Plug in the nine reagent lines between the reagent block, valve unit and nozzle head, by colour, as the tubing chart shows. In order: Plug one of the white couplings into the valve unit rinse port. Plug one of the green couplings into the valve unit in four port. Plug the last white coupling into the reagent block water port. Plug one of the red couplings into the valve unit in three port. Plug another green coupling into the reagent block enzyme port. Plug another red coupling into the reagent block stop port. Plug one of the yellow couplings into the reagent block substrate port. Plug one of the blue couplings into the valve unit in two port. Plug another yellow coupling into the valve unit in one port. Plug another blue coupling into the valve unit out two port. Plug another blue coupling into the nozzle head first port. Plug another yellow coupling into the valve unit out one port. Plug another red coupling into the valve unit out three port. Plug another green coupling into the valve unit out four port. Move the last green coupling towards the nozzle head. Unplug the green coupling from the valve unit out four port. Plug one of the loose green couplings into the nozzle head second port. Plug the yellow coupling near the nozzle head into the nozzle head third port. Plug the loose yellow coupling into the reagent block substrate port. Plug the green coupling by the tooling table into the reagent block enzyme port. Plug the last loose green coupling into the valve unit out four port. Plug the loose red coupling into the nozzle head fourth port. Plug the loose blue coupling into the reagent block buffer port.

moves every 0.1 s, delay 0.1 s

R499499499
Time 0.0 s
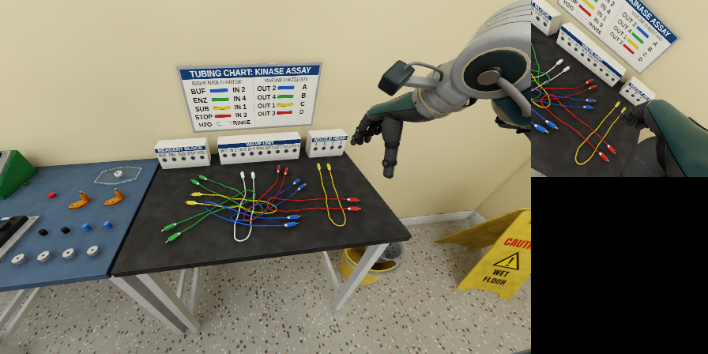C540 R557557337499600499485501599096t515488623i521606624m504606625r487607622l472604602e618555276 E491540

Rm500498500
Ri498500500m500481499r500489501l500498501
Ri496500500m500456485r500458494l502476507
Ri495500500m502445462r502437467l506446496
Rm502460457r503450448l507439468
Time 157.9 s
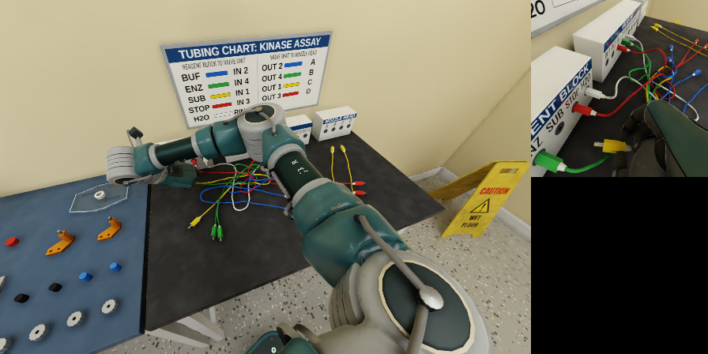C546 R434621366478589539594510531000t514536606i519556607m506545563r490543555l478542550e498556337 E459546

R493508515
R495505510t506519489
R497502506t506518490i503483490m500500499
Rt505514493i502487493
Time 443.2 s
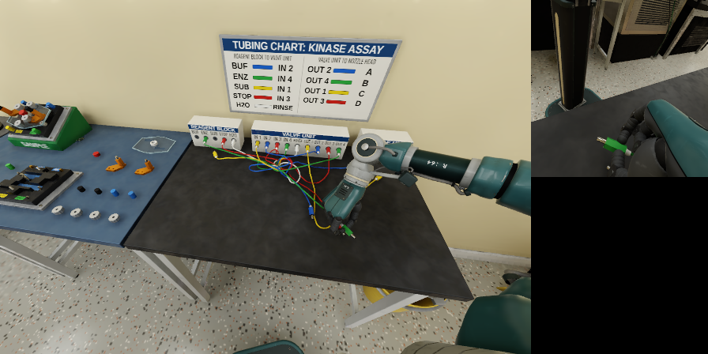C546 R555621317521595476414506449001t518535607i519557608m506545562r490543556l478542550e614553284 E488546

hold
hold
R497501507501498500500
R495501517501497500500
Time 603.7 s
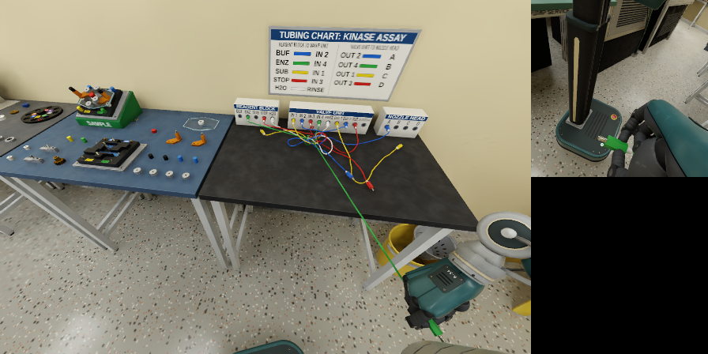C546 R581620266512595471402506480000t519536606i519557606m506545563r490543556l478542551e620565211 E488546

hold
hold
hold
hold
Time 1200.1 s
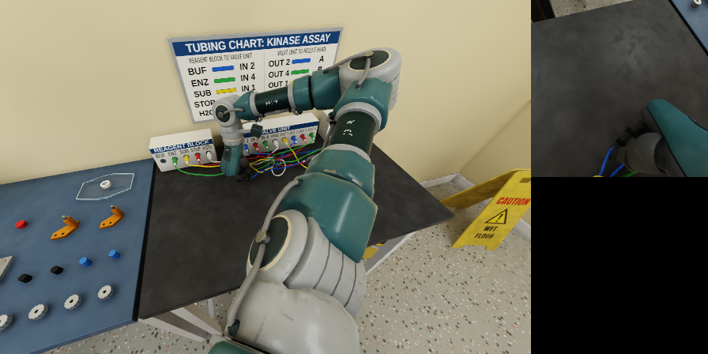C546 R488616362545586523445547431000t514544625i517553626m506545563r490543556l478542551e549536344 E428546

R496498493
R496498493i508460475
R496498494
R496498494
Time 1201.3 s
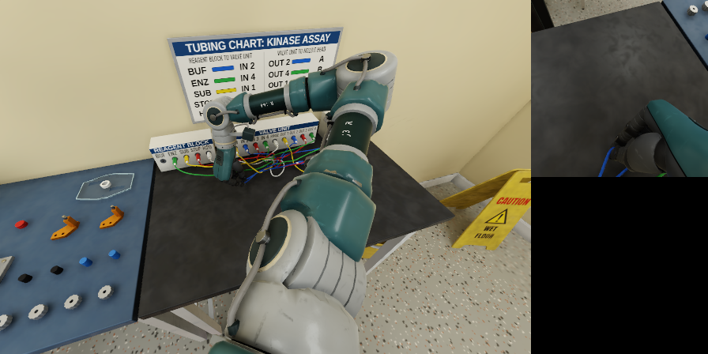C546 R484614356545586523445547431000t514544625i517553626m506545562r490543556l478542551e547537345 E428546

R496498493
R496498493
R496498493
R496498494
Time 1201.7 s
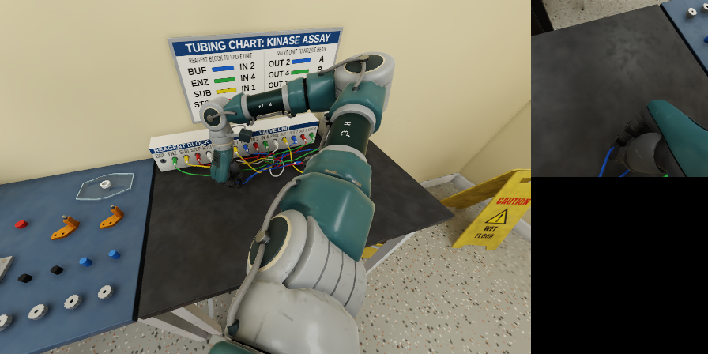C546 R482614354545586522445547431000t514544625i517553626m506545563r490543556l478542551e547538345 E428546

R496498494
R496498494
R496498493
R496498493
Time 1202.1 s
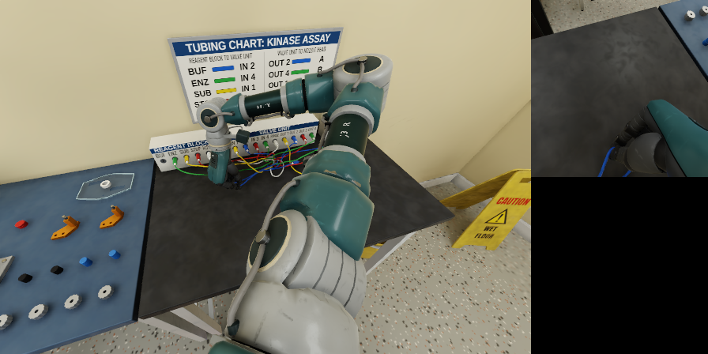C546 R481613352545586522445547431000t514544625i517553626m506545562r490543556l478542551e546539345 E428546

R496498493
R497498495
hold
R499499498
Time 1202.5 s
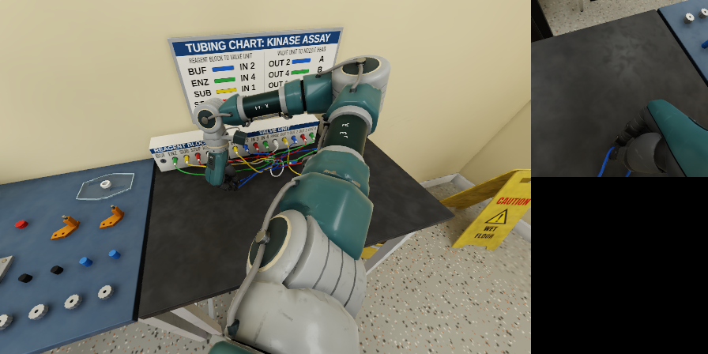C546 R480613350545586522445547431000t514544625i517553626m506545563r490543556l478542551e546539346 E428546

hold
hold
hold
R498499497
R496498495
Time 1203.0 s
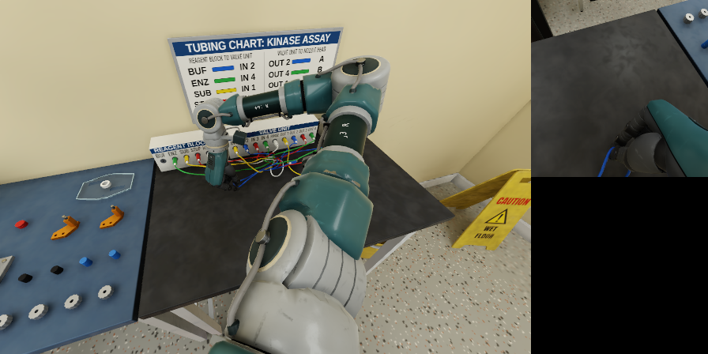C546 R480613350545586522445547431000t514544625i517553626m506545563r490543556l478542551e546539346 E428546

R495498494
R496498494
R496499494
R495499494
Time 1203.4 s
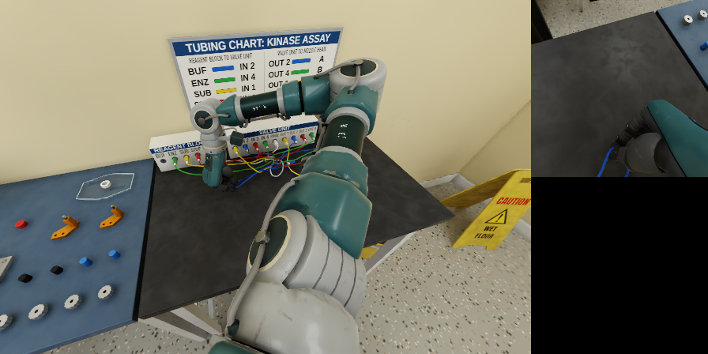C546 R478612349545586522445547431000t514544625i517553626m506545562r490543556l478542551e545540347 E428546

R495498494
R495498494
R495498493
R495498493
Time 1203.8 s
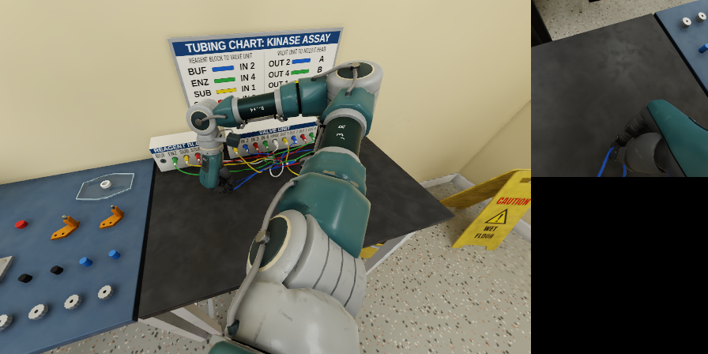C546 R476612347545586522445547431000t514544625i517553626m506545563r490543556l478542551e544542347 E428546

R495498494
R495499494
R495499494
R496498494
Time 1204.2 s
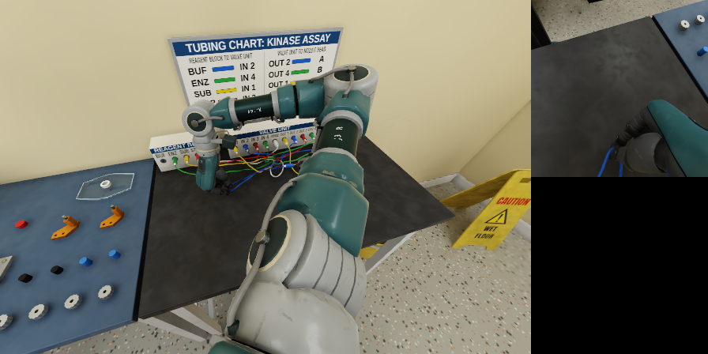C546 R474612345545586522445547431000t514544625i517553626m506545562r490543556l478542551e543543348 E428546

R496498494
R496498494
R495498495
hold
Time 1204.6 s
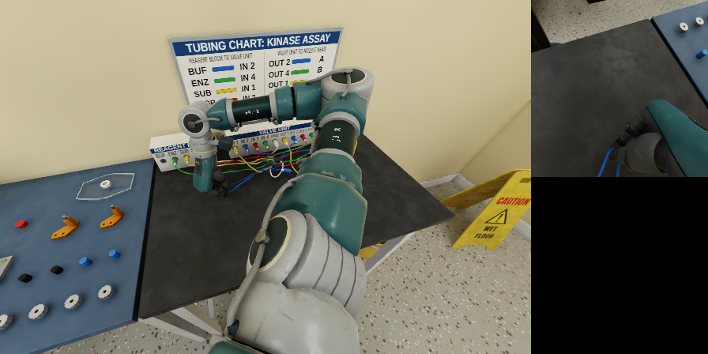C546 R473611343545586522445547431000t514544625i517553626m506545562r490543556l478542551e541545349 E428546

hold
R500499498
hold
hold
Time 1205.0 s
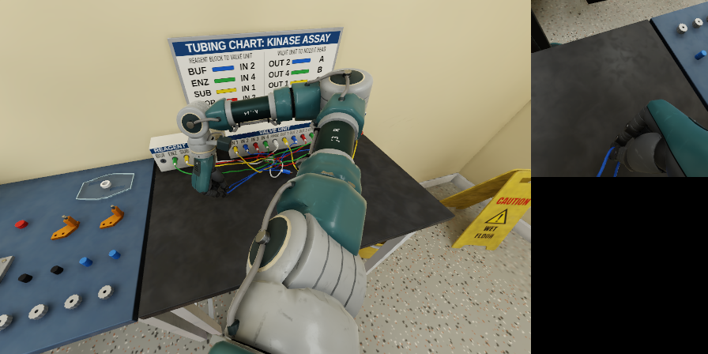C546 R473611343545586522445547431000t514544625i517553626m506545562r490543556l478542551e541545349 E428546

hold
hold
hold
R499499498
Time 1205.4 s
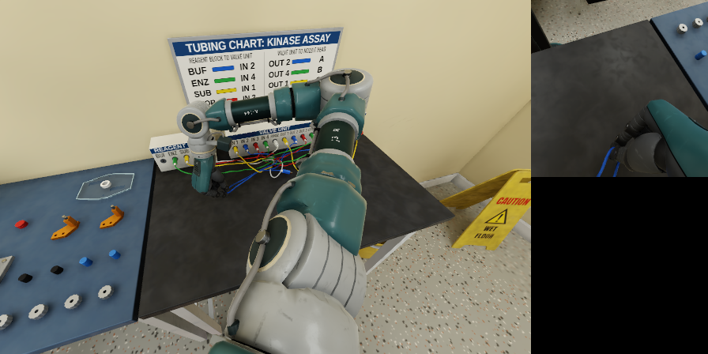C546 R473611343545586522445547431000t514544625i517553626m506545563r490543556l478542551e541545349 E428546

R498499497
R496499496
R495499495
R495499494
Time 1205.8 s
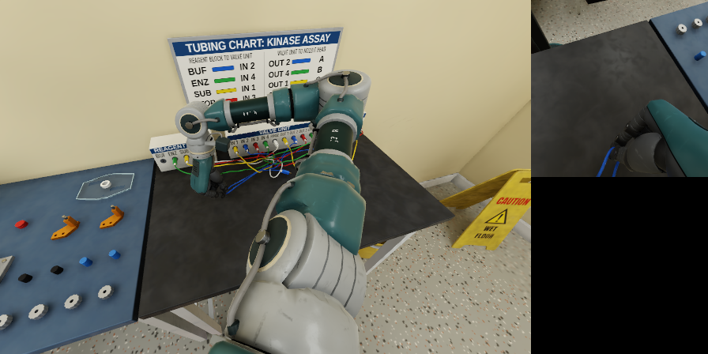C546 R472611342545586522445547431000t514544625i517553626m506545562r490543556l478542551e540546349 E428546

R495499494
R494499494
R494499494
R494499494
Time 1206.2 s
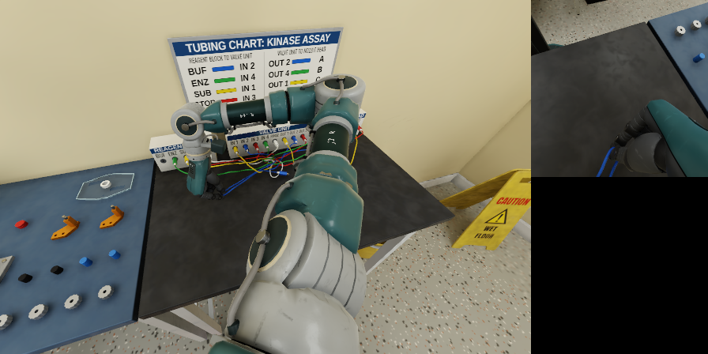C546 R470611341545586522445547431000t514544625i517553626m506545563r490543556l478542551e539549350 E428546

R495498494
R494498494
R494499494
R494499494
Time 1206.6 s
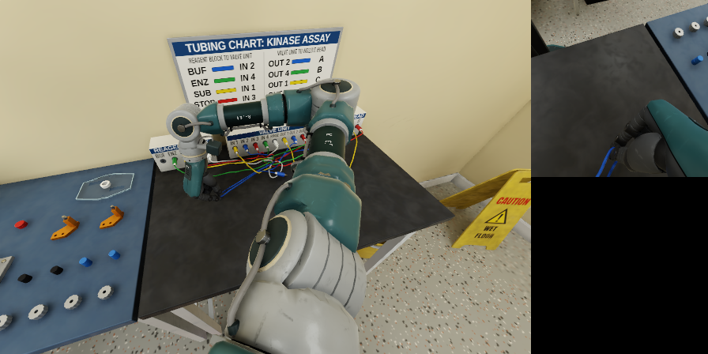C546 R468611339545586522445547431000t514544625i517553626m506545562r490543556l478542551e537551351 E428546

R501499500
R503499501
hold
hold
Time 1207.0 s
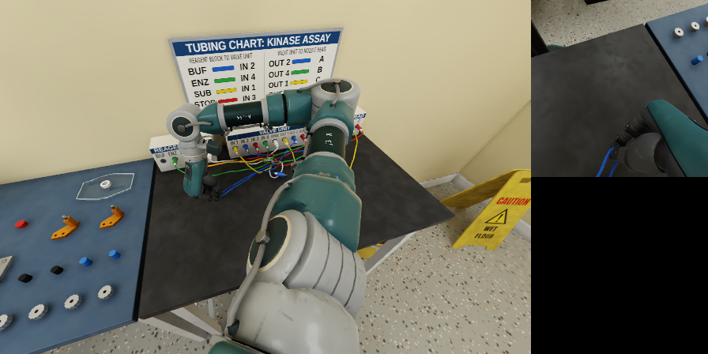C546 R468611340545586522445547431000t514544625i517553626m506545562r490543556l478542551e537550351 E428546

hold
hold
R502505500499494502500
R504511501498487503500
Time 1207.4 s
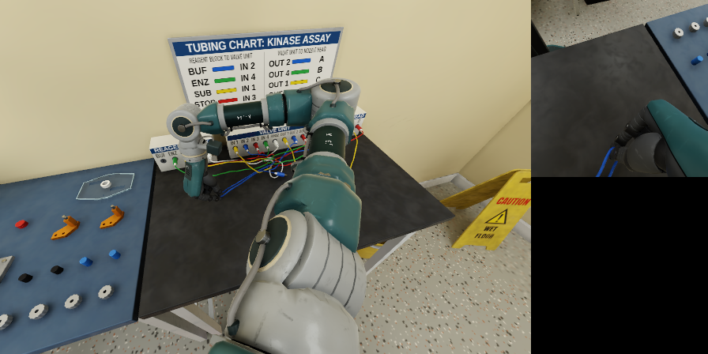C546 R469612340544587523447546429000t514544625i517553626m506545562r490543556l478542551e538550351 E428546

R505514502496484504500
R505514502496483504500
R506513502496484503500
R505511502496485503500
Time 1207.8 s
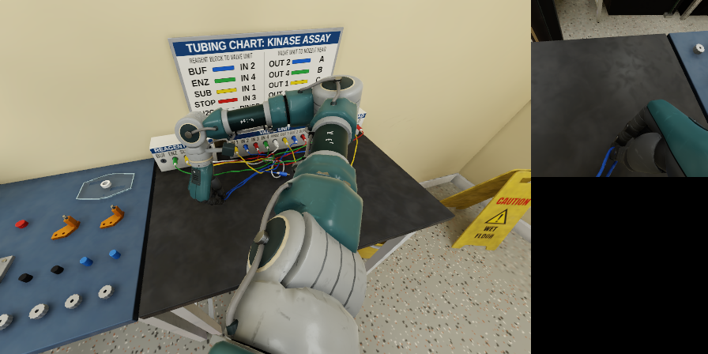C546 R470618341533590527463539416000t514544625i517553626m506545562r490543556l478542551e539548350 E428546

R504509502496486503500
R504506502497487502500
R504505502497487501500
R504505501497487501500
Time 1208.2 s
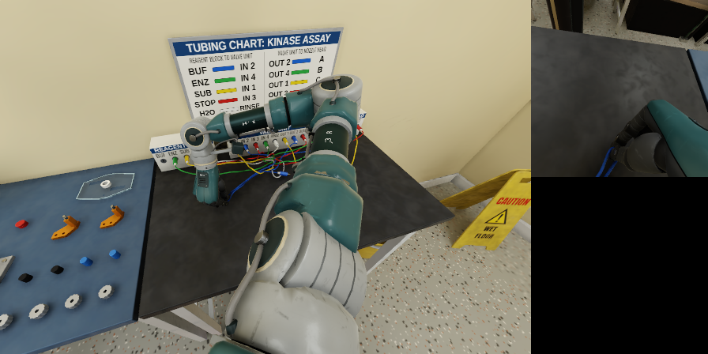C546 R472622343525593528480533408000t514544625i517553626m506545562r490543556l478542551e539549350 E428546

R504505501497487501500
R504505501497488501500
R504505501497488501500
R503504501498489500500
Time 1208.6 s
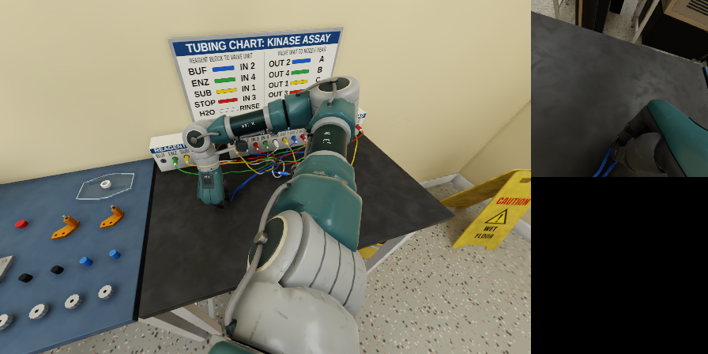C546 R473624344518594528497529404000t514544625i517553626m506545562r490543556l478542551e538549351 E428546

R502502501499494500500
hold
R501500499500500500500
hold
Rt506540478i508461477
Rt504529486i506470484m500499503r500499502l500499501
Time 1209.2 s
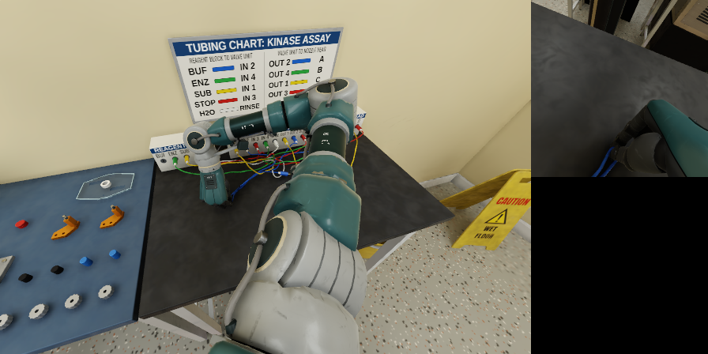C546 R473625344516595528502528404000t514544625i517553626m506545562r490543556l478542551e538550351 E428546

Rt502506496i501492496m500498507r500499504l501499502
Rt501489499i499507499m500499507r500497507l501498507
Rt501487499i499510499m500500506r500498507
Rt501486500i499512500r500499505
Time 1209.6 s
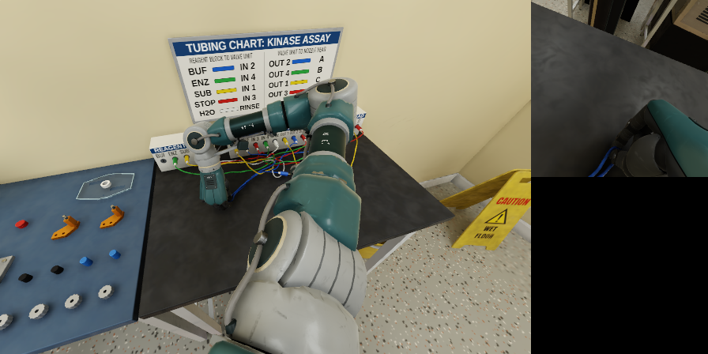C546 R473625344516595528502528404000t515536624i516557625m506544570r490540563l479540557e538550351 E428546

Rt500494500i499506500m500500502l500499502
Ri499504501m500500502r500500502
R501499499500499500500t500501500m500500502r500500501l500500501
R502500500499496500500i499503502
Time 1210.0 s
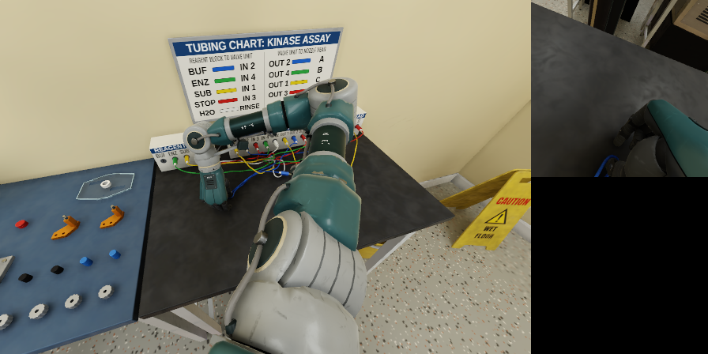C546 R473625344516595528503528404007t515530624i515562625m507544573r490540566l479539559e538550351 E428546

R503500502499492500500
R504501503499489501500i499503501
R505502504499489501500
R506502504499489500500
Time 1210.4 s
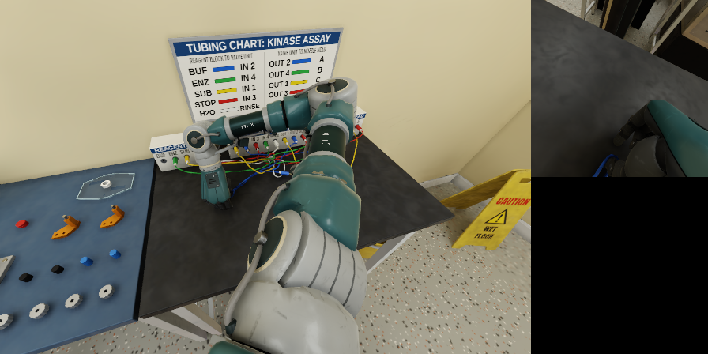C546 R474625346511595528515526405008t516530624i515562626m507544574r490540566l479539559e538550351 E428546

R506502504499489499500
R505502503498489499500
R505502503498489500500
R505502504499489500500
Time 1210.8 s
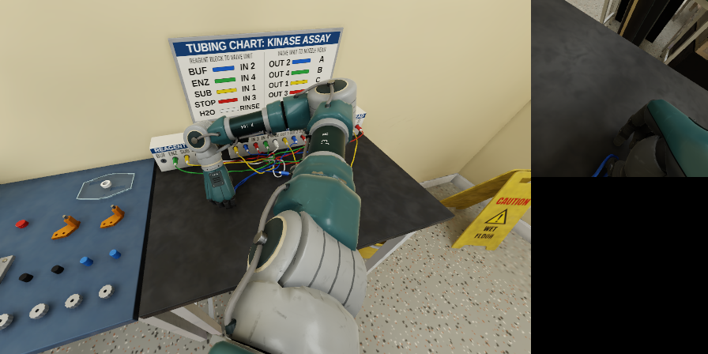C546 R476625347507596526530523407007t516531624i515562625m507544574r490540566l479539559e538550351 E428546

R505502504499489500500
R505502504499489500500
R505502504499489499500
R505502504499489499500
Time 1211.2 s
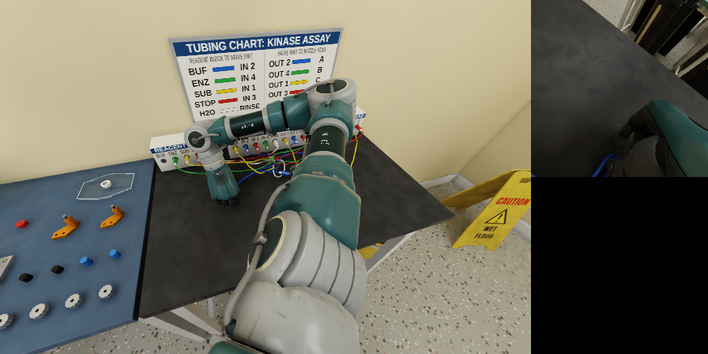C546 R478625349504597525545521413007t515531624i515562625m507544574r490540566l479539559e537550351 E428546

R505502504499489500500
R505502504499489500500
R506502504499489499500
R506502505499490499500
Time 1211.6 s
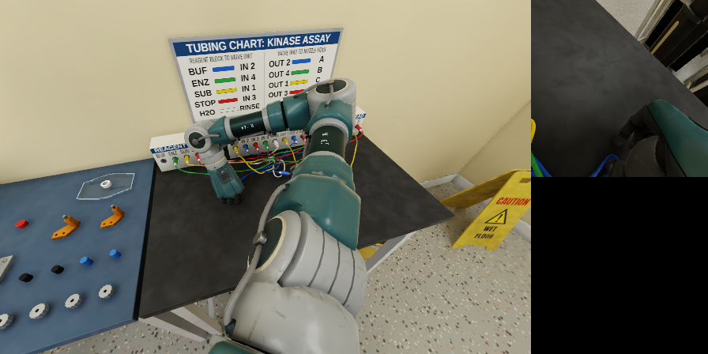C546 R479625351500597523558519421007t515531624i515562625m507544574r490540566l479539559e537550351 E428546

R508502507499491499500
R510502510
R512502511500497500500
R513502512
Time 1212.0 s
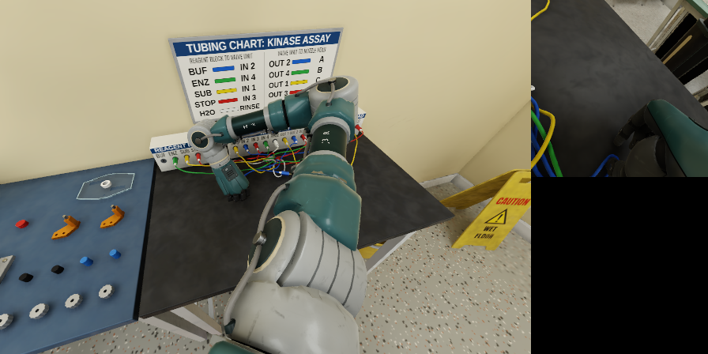C546 R483625355499598522565517426007t515531624i515562625m507544574r490540566l479539559e539548351 E428546

R513502512501499500500
R513502512501499500500
R512502511
R512502511500499500500
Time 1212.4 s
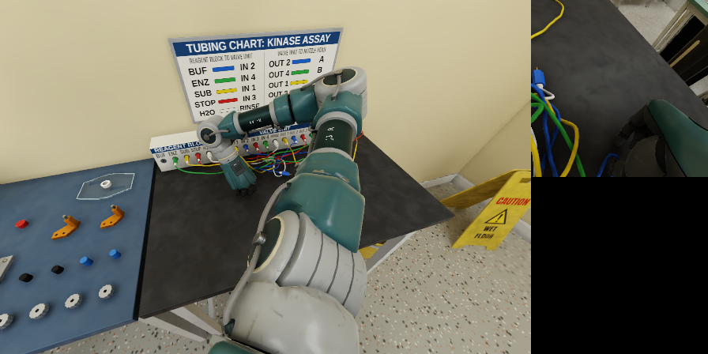C546 R487625360498598522565518426007t515531624i515562625m507544574r490540566l479539559e541544349 E428546

R511502510
R508502506501499500500
hold
R501502500
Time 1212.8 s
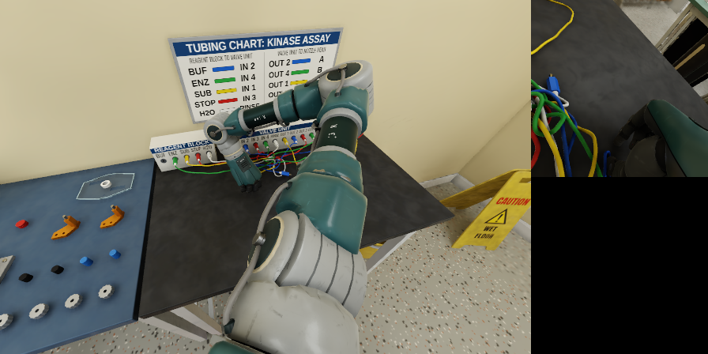C546 R490625362498598522566518427007t515531624i515562625m507544574r490540566l479539559e542542348 E428546

Ri499504501
R500502499
R496500495
R492498490
R487495485
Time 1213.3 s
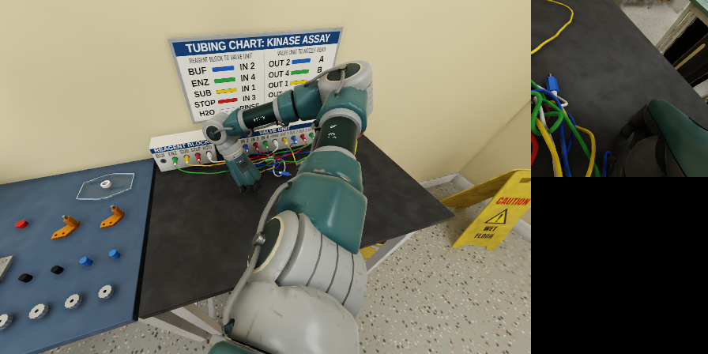C546 R489624361498598522566518427008t515531624i515564626m507544574r490540566l479539559e541543348 E428546

R484491483501501500500
R483487483501502500500i500499500
R484485485501502501500i501498499
R488480492
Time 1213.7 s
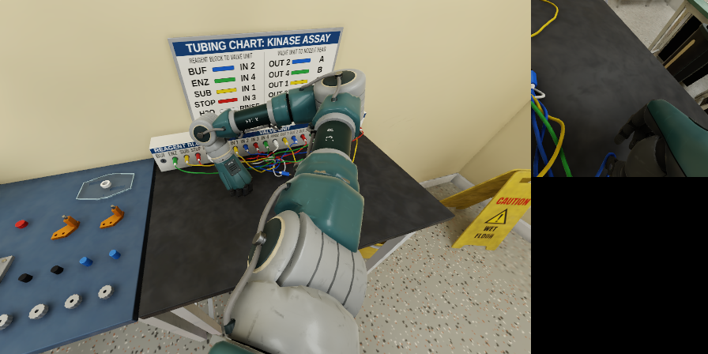C546 R482620354498597523565519426008t515531624i515564626m507544574r490540566l479539559e539547350 E428546

R493476500501501501500i500498499
R496475503
R497478503501500500500
R499487501501500500500
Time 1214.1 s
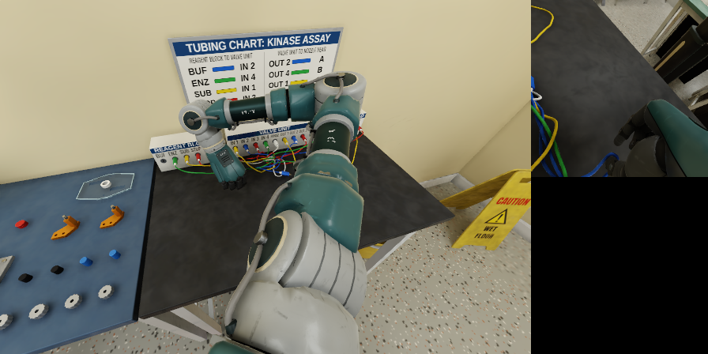C546 R479610355498597524564520426007t515531624i515562625m507544574r490540566l479539559e539547350 E428546

hold
hold
R500500499
hold
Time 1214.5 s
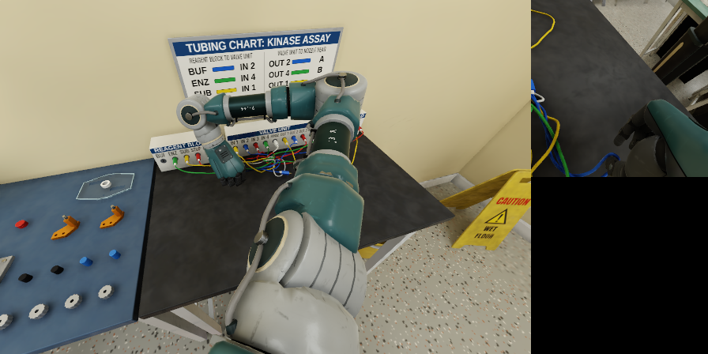C546 R479609355498597525564520426007t515531624i515562625m507544574r490540566l479539559e539547350 E428546

hold
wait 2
R500499494505503501500
R499498489509506503500e507495497
R499498487511508503500
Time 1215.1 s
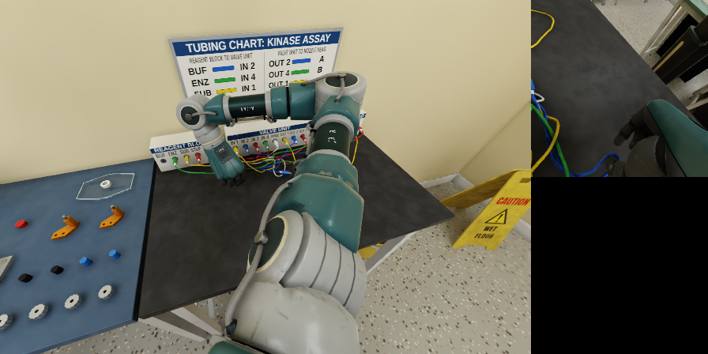C546 R479609354498596529562524425007t515531624i515562625m507544574r490540566l479539559e540546349 E428546

R499498487512509503500
R499498487512510502500
R499498487512510502500
R498499487512510502500
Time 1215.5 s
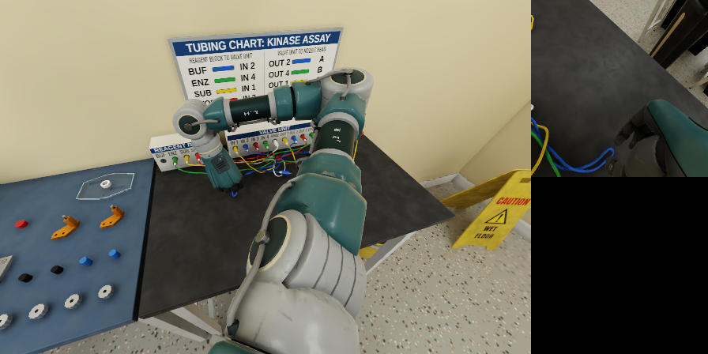C546 R478608350500589546550540423007t515531624i515562625m507544574r490540566l479539559e541545349 E428546

R498499487512509501500
R499498488511509501500
R499499489510508501500
R499499493506505501500
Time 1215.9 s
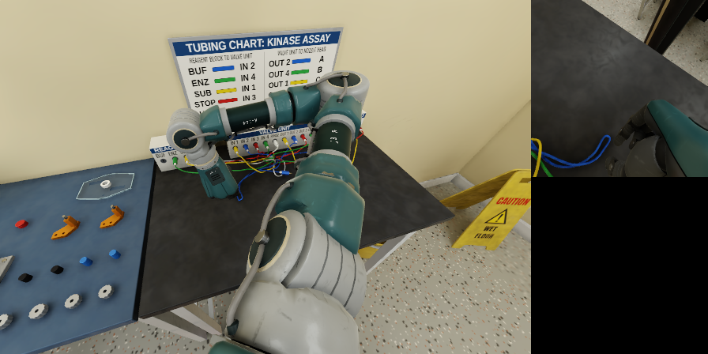C546 R478607346505580560539554425007t515531624i515562625m507544574r490540566l479539559e539547350 E428546

hold
hold
hold
R500499497
R499499496501500500500
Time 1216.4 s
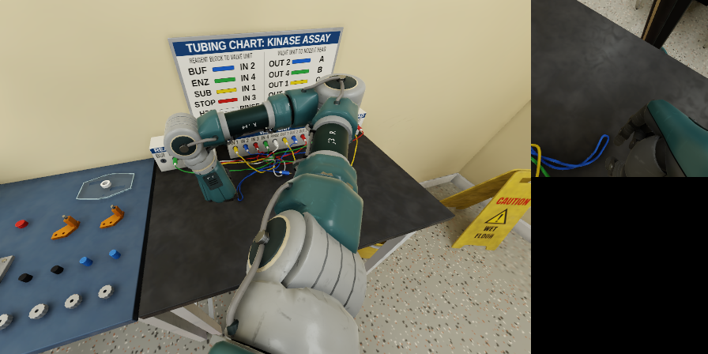C546 R478607345506578562537556426007t515531624i515562625m507544574r490540566l479539559e539548350 E428546

R497498494
R497498494501500500500
R497498494
R497499494501500501500
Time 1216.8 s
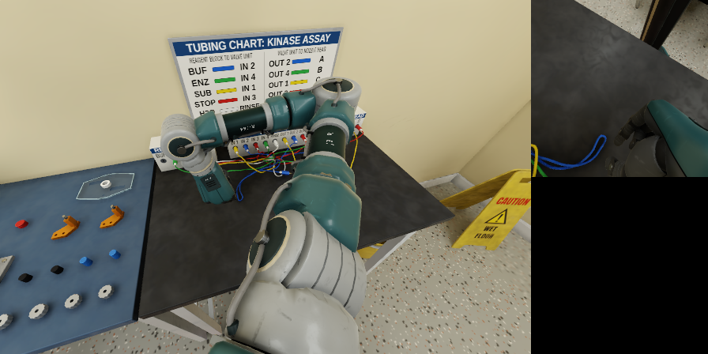C546 R477606343506577563537557427007t515531624i515562625m507544574r490540566l479539559e537551351 E428546

R497499494
R497498494501500501500
R497498494
R497498494502500500500
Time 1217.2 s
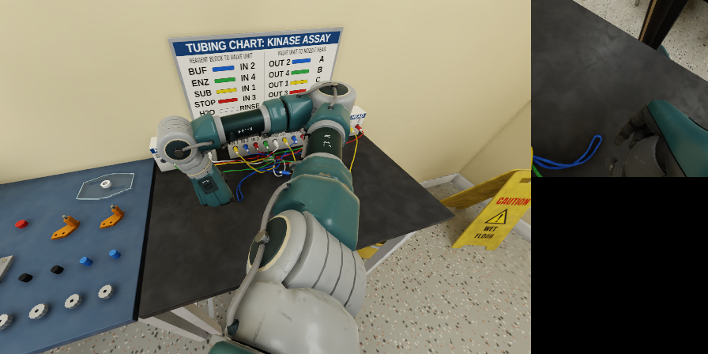C546 R475606341505577564536558427007t515531624i515562625m507544574r490540566l479539559e535553352 E428546

R497498494
R497498494501500501500
R497498494501500501500
R497498494
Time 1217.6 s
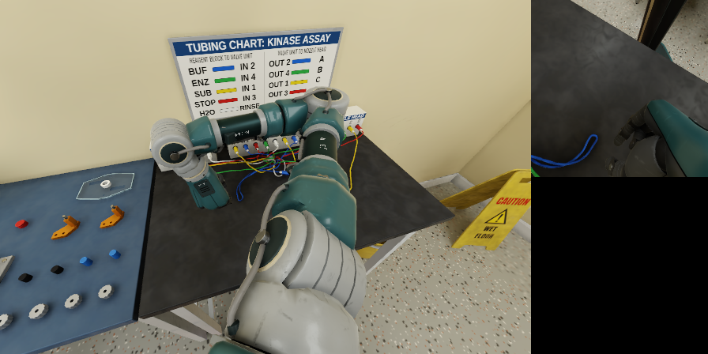C546 R474605339505575566536560428007t515531624i515562625m507544574r490540566l479539559e533556352 E428546

R497498494501500500500
R497498494
R497498494501500501500
R498499495
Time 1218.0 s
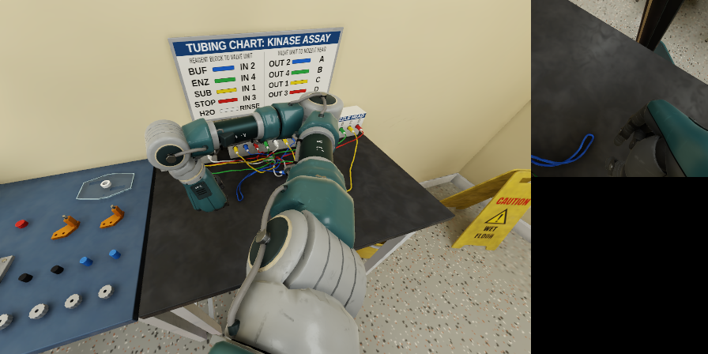C546 R472605337505575566536561429007t515531624i515562625m507544574r490540566l479539559e530559353 E428546

R499499497501500500500
hold
hold
hold
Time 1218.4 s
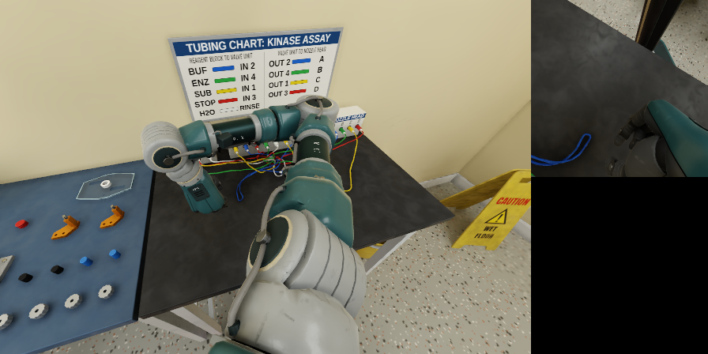C546 R472605336505574567535562430007t515531624i515562625m507544574r490540566l479539559e529560353 E428546

R510499508496503499500
R521499519492505497500
R530498528488507495500
R532498532486508495500
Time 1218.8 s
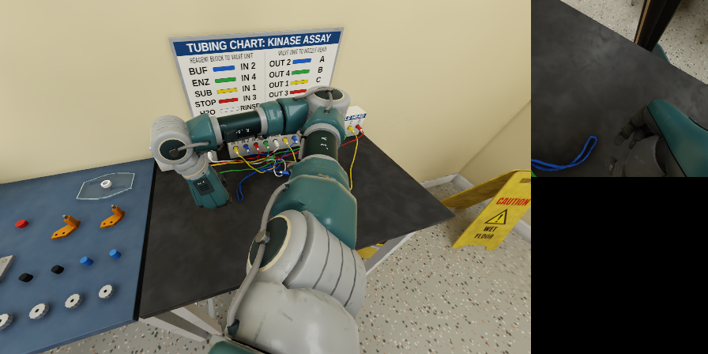C546 R478605342510579561534555423007t515531624i515562625m507544574r490540566l479539559e540547350 E428546

R533499534485508495500e527466484
R533500534485508496500e521476486
R533502533485509496500e514484490
R533505533486509497500e508492494
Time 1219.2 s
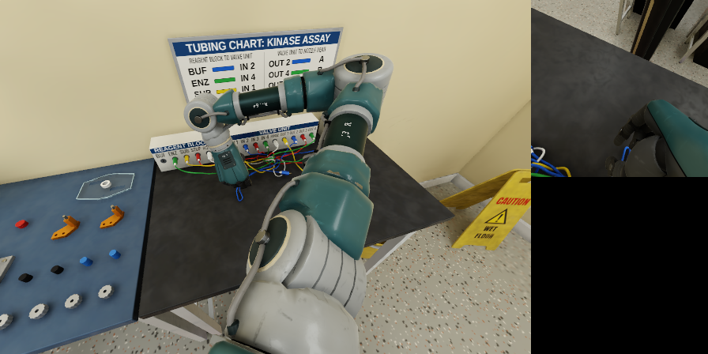C546 R492605356522589540526534410007t515531624i515562625m507544574r490540566l479539559e548535344 E428546

R533507533486508497500
R532507532486508497500
R527506527488507498500
R520504520491505499500
